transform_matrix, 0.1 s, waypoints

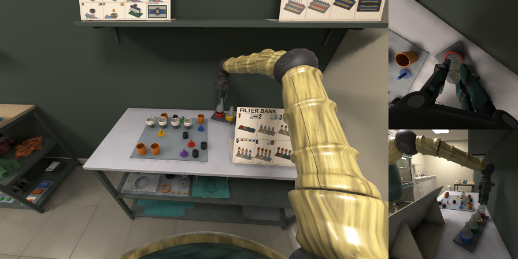R 984 -411 146, 0 0 -100, 0 -100 0, 23. Base. Head -13 40. Camera 133 -20 645, 75 -17 -64, -22 -98 0
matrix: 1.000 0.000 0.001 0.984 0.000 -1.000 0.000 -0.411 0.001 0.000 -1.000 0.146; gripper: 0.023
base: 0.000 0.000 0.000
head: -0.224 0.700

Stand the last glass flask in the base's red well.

matrix: 1.000 0.000 0.001 0.984 0.000 -1.000 0.000 -0.411 0.001 0.000 -1.000 0.142; gripper: 0.017
